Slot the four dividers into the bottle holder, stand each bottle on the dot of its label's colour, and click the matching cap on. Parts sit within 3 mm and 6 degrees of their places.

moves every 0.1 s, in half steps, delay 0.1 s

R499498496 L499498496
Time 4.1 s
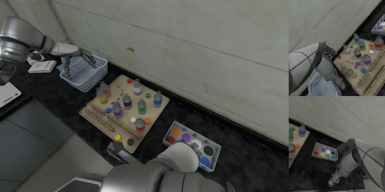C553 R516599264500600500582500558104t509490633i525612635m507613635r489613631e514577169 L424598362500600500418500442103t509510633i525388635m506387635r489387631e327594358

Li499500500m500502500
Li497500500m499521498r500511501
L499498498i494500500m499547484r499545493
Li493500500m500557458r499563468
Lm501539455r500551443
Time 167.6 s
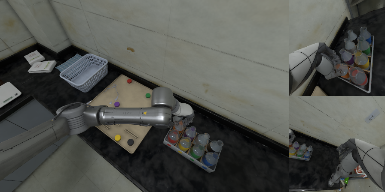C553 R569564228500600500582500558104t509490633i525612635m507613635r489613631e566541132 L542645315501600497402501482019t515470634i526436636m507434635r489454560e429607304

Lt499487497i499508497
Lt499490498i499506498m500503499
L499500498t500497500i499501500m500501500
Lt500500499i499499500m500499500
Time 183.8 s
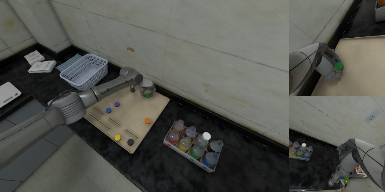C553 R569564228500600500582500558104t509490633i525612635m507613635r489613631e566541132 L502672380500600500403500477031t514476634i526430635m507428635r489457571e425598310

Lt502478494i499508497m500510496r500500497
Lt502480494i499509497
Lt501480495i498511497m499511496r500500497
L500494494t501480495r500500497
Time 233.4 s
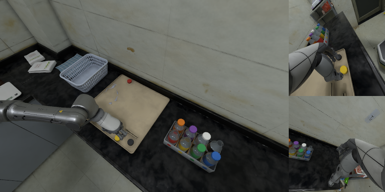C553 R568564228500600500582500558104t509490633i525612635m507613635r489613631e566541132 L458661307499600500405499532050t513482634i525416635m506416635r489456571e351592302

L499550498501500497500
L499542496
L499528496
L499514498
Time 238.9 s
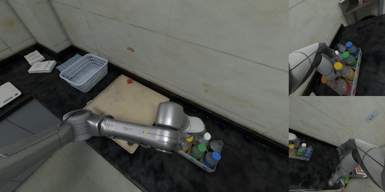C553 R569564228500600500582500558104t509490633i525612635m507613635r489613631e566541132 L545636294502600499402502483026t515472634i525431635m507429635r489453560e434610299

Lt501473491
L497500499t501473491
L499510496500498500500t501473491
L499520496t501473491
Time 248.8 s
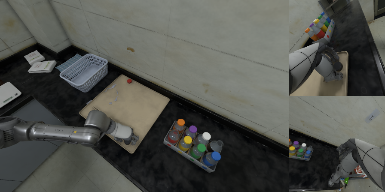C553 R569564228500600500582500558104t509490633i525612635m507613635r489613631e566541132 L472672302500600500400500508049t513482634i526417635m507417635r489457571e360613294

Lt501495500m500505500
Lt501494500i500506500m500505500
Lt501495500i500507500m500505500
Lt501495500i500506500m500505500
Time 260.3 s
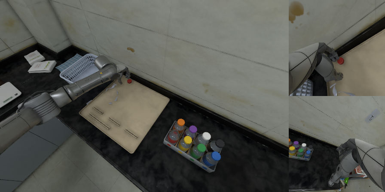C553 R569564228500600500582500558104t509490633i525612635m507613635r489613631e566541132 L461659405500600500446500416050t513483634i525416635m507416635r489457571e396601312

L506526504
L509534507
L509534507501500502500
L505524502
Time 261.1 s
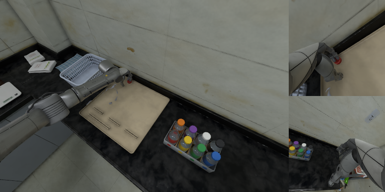C553 R568563227500600500582500558104t509490633i525612635m507613635r489613631e566541132 L463668407500600501445500416049t513483634i525417635m507417635r489457571e405603311

L498506494
L493504488
L486504480i501499500
L480506471
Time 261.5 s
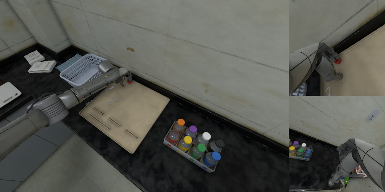C553 R569564228500600500582500558104t509490633i525612635m507613635r489613631e566541132 L463668406500600501446501416051t513483634i525416635m507415635r489457571e401604311

L479504468
L479504468i500501500
L479506469
L480506471m500502501
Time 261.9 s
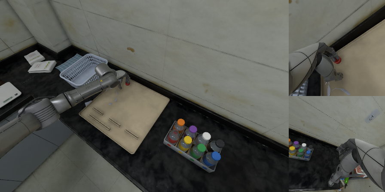C553 R569564228500600500582500558104t509490633i525612635m507613635r489613631e566541132 L458668399500600502445501416051t513483634i526417635m507414635r489457571e392607308

L484504476m500503501e477500496
L489506483
L494504491m500503500
L496498495m500502500
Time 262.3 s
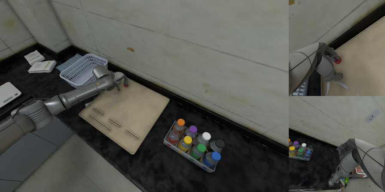C553 R568564228500600500582500558104t509490633i525612635m507613635r489613631e566541132 L457668397500600501446501416050t513483634i526417635m507417635r489457571e387607307

L499492498
L507486512
L517480526
L523482530m500499500
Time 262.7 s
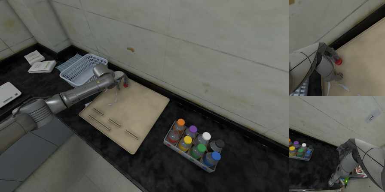C553 R568564228500600500582500558104t509490633i525612635m507613635r489613631e566541132 L459666400500600500446500416049t513483634i526417635m507418636r489457571e391605309

L522488528
L513490516
L506490504
hold
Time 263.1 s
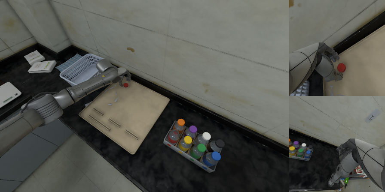C553 R569564228500600500582500558104t509490633i525612635m507613635r489613631e566541132 L462665405499600500446499416049t513483634i526417635m507417636r489457571e398603311

hold
hold
hold
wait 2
L500496494
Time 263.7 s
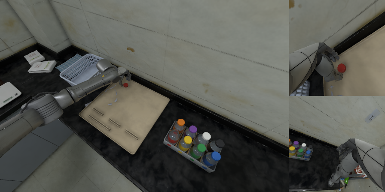C553 R569564228500600500582500558104t509490633i525612635m507613635r489613631e566541132 L462664405499600500446500416049t513483634i526417635m507417636r489457571e398603311

L502496493
hold
hold
L499498498m500501500
L500510500t501496500i500504500m500504500
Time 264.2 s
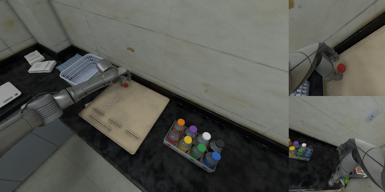C553 R569564228500600500582500558104t509490633i525612635m507613635r489613631e566541132 L462664404499600500446500416049t513483634i526417635m507417636r489457571e398603311

L502524499t501495500i500505500m500505500
L501530497i500505500m500505500
L499526498t501496500i500505500m500505500
L499514496t501496500i500505500m500505500
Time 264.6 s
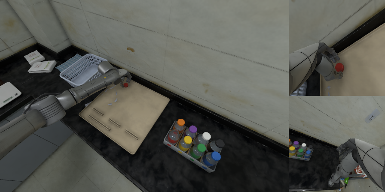C553 R569564228500600500582500558104t509490633i525612635m507613635r489613631e566541132 L463671405500600500446499416038t514477634i526423635m507423636r489457571e402604310

Li500505500m500505500
Lt501496500i500505500m500505500
Li500505500m500506500
Lt500501500i500505500m500500499
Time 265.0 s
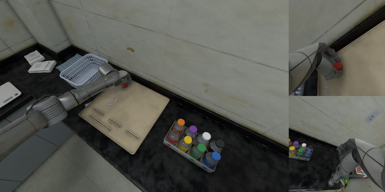C553 R568564228500600500582500558104t509490633i525612635m507613635r489613631e566541132 L462671405500600500446500416030t514475634i526429635m507428636r489457571e402605310

Li500505500m500500499
Li500503500
Lt501487498i499504499m500507499r500500499
Lt502478495i498507497m500510497r500500497
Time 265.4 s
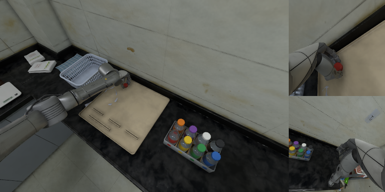C553 R569564228500600500582500558104t509490633i525612635m507613635r489613631e566541132 L462671405500600500446500416030t514477634i526433636m507428635r489457571e402605310

Lt502480495
L499494496t502479495i498508497m499511496r500500497
L500482496t502480494i498509497r500500497
L504466490t502479494r500500497
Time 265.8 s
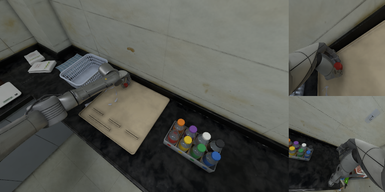C553 R569564228500600500582500558104t509490633i525612635m507613635r489613631e566541132 L463670405500600500446500416026t515473634i525433635m506429635r489457567e401604310

L515454473499502498500t501479494m500512495r500499497
L530448451499506498500t501478494i499510497m500513495r500499497
L544446431500512500500t502475492i499512496m500514494r500499497
L554450419500514500500t502473492m500515494r500499497
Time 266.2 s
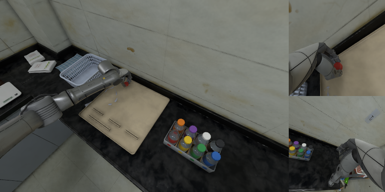C553 R568564228500600500582500558104t509490633i525612635m507613635r489613631e566541132 L467661398500600500443500418025t515473634i526433635m506429635r489456563e394605310

L559458410497518499500t502473492r500499498
L562462407497520499500t502473491r500499499
L562464407497522499500t502473491r500498499e500500500
L562466407497524499500t502473491
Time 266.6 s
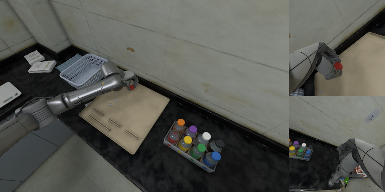C553 R569564228500600500582500558104t509490633i525612635m507613635r489613631e566541132 L480653379501600501433501426025t515473634i526433635m507429635r489454561e390607308

L562466407497524499500t502473491
L564468406497526499500t502473491m499516493
L564470406497526499500t502473491
L564470406499526498500t502473491
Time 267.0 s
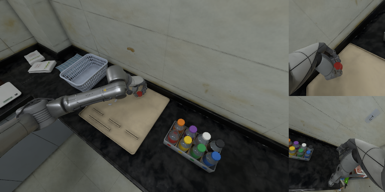C553 R569564228500600500582500558104t509490633i525612635m507613635r489613631e566541132 L493646360501600500421501439025t515472634i526433635m507429635r489453560e393607308

L564470406499528498500t502473491
L562472407497528499500t502473491
L562472407497526499500t502473491
L562472407498524501500t502473491
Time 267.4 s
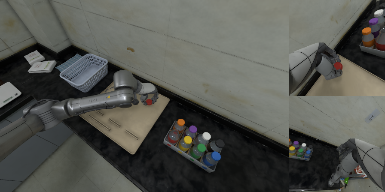C553 R569564228500600500582500558104t509490633i525612635m507613635r489613631e566541132 L507640340502600499410502456025t515472634i526433635m507429635r489453560e400608308

L564474406499524498500t502473491
L564476406499522498500t502473491
L562478407497520499500t501473491
L560480407497518499500t501473491
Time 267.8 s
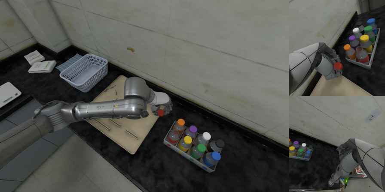C553 R569564228500600500582500558104t509490633i525612635m507613635r489613631e566541132 L521635320502600499404502471025t515472634i526433635m507429635r489453560e412609307

L554486419499514498500t501473491
L544494431500512500500t501473492
L529506454t501473492
L514512475499504498500t501473492
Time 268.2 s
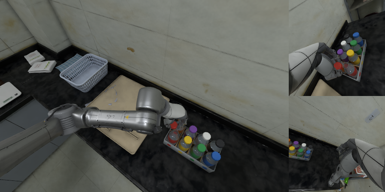C553 R569564228500600500582500558104t509490633i525612635m507613635r489613631e566541132 L532634304502600498402502481025t515472634i526433635m507429635r489453560e422610303

L503510490t501473491
Lt502473491
Lt501473491
Lt501473491
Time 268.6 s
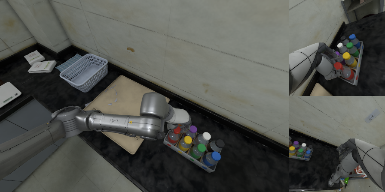C553 R569564228500600500582500558104t509490633i525612635m507613635r489613631e566541132 L533635302503600498402502482025t515472634i526434635m507429635r489453560e422611303

Lt501473492
Lt501473492
L498500501t501473492
L496500501t501473491i497510497
Lt501473491
Lt501473491
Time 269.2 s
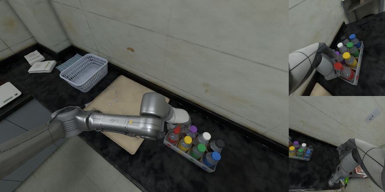C553 R569564228500600500582500558104t509490633i525612635m507613635r489613631e566541132 L533636303503600498402502482025t515473634i526433635m507429635r489453560e422611303

Lt501473491i498511496
Lt501473491
L499504498t501473491
L500516496t501473492
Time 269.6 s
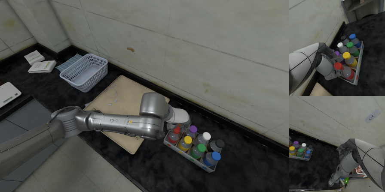C553 R569564228500600500582500558104t509490633i525612635m507613635r489613631e566541132 L533636303503600498402502482025t515472634i525433635m507429635r489453560e422611303

L500520494t501473492
L499514496t501473492
L499510498t501473491
L499510498t501473491m499516493
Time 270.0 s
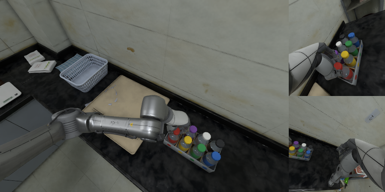C553 R569564228500600500582500558104t509490633i525612635m507613635r489613631e566541132 L533640302503600498402502482025t515473634i525433635m507429635r489453560e422613301

L497514499t501473491
L497516499t501473491i499510497
L497516499t501473492
L497514499t500473492
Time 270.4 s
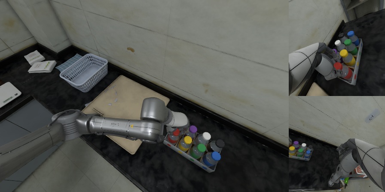C553 R569564228500600500582500558104t509490633i525612635m507613635r489613631e566541132 L534643302503600498402503482025t515472634i526433635m507429635r489453560e421614300

L497516499t500473492
Lt500473491
Lt500473491
Lt500473491
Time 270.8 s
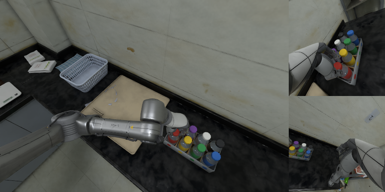C553 R568563227500600500582500558104t509490633i525612635m507613635r489613631e566541132 L534643302503600498402503482024t515472634i526434635m507429635r489453560e421615300

Lt500473491
L497508499t500486497i499505499m500508497
L497502499t500500501i500500501m500501500
L497500499t500501500i500499500m500499500
L497500499
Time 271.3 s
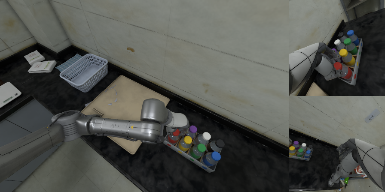C553 R569564228500600500582500558104t509490633i525612635m507613635r489613631e566541132 L534643302503600498402502482028t514475634i526433636m507429635r489453560e421615300

Lt500499499i500499499m500499500
Lt500500499i500498500m500499500
Lt499504500i500494500m500495500r500500501
Lt499508500i500487500m500491500r500502505
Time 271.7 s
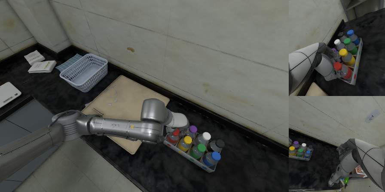C553 R569564228500600500582500558104t509490633i525612635m507613635r489613631e566541132 L533644302503600498402502482030t514475633i526431635m507427635r489453560e421615300

Lt499509500i499486500m500489500r500501505
Lt499509500i499487500m500489500r500501506
L499490498t499509500i500489500m500490500r500501505
L499476498t498510500i500489500m500490500r500502505
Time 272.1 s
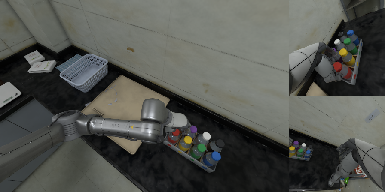C553 R569564228500600500582500558104t509490633i525612635m507613635r489613631e566541132 L533644302503600498402502482056t513486634i526414635m507413635r489455567e421615300

L497456499t498510500i500489500m500490500
L496438500t498510500i500489500m500490500r500501502
L493418494t498510500i500490500m500489500
L487404488t498511500i500491500m500489500
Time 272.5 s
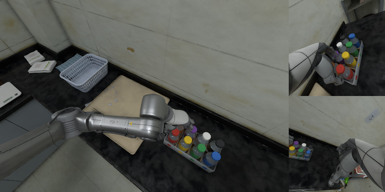C553 R569564228500600500582500558104t509490633i525612635m507613635r489613631e566541132 L533633302503600498402503482083t510499634i526400635m507400635r489457571e423610304

L476408482t499509499i500490500m500489500
L467424476
L465452477
L474480482
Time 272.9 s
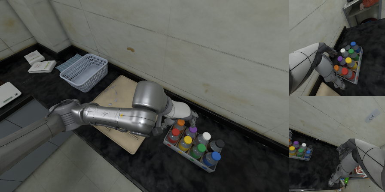C553 R569564228500600500582500558104t509490633i525612635m507613635r489613631e566541132 L528616298503600498402503482103t509509633i526388635m507388635r489457571e422604308

L485496489
hold
L497500499
hold
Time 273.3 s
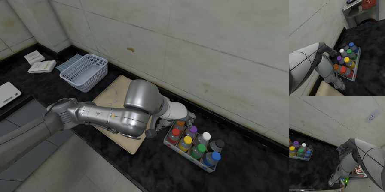C553 R569564228500600500582500558104t509490633i525612635m507613635r489613631e566541132 L525615296503600498402503482103t509510633i526388635m507387635r489457571e421604308

hold
L499486498t501493501i500503500m500504500
L504476500t502490501i500506500m500507500
L524482508501498502500t502488501i500508500m500510500
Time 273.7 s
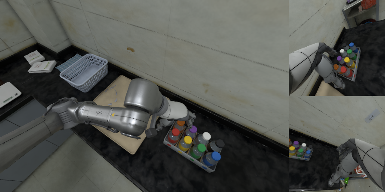C553 R569564228500600500582500558104t509490633i525612635m507613635r489613631e566541132 L526612297503600498402502482092t510501634i526394635m507393635r489457571e422603308

L546498514501494502500t502490500i500509500m500510500
L565520517501492502500t502490500i500510500m500510500
L573538523503492501500t501494500i500510500m500510500
L575550522503490501500t501494500i500510500m500511500
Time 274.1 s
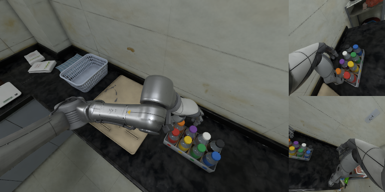C553 R569564228500600500582500558104t509490633i525612635m507613635r489613631e566541132 L539616301501600498403500478070t512491634i526405635m507405635r489457571e433602306

L571552521503490501500t501496500i500505500m500505500
L559548518t501496500i500504500m500504500
L546540512504496499500t500494500i500504500m500503500
L527532509t500501500i500501500m500501500
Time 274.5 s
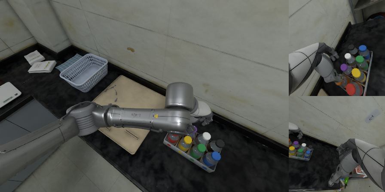C553 R569564228500600500582500558104t509490633i525612635m507613635r489613631e566541132 L552627305499600499404498473057t513486634i526412635m507412635r489457571e443602300

L514522503t500497500i500502500m500502500
L504510500501498497500t500501500i500499500m501500500
L500502500m501500500
Li500499500m500499500
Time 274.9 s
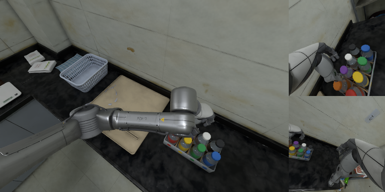C553 R569564228500600500582500558104t509490633i525612635m507613635r489613631e566541132 L554630306500600500404500472056t513485634i526412635m507413635r489457571e445603299

hold
L497500499t500498500i500502500m499502500
L497512499t501495500i500505500m500505500
L497524499i500505500m500505500
L497540499t501496500i500505500m500505500
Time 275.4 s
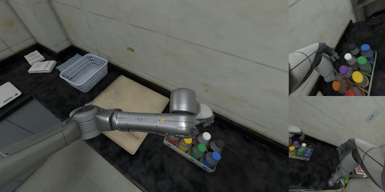C553 R569564227500600500582500558104t509490633i525612635m507613635r489613631e566541132 L554633306500600500404500472049t513482634i526416635m507417635r489457571e444604298

L497550499t501496500i500505500m500505500
L497544499i500505500m500505500
L497528499t501497500i500505500m500505500
L497514499t501497500i500505500m500505500
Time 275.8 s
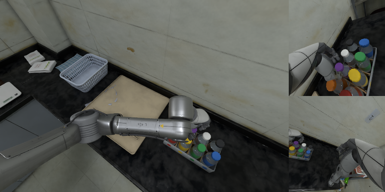C553 R569564228500600500582500558104t509490633i525612635m507613635r489613631e566541132 L554642306500600500404500472039t514478634i526422635m507423635r489457571e443608296

Lt501497500i500505500m500505500
L497498499t501496500i500505500m500505500
Li500505500m500505500
Lt500501500i500505500m500500499
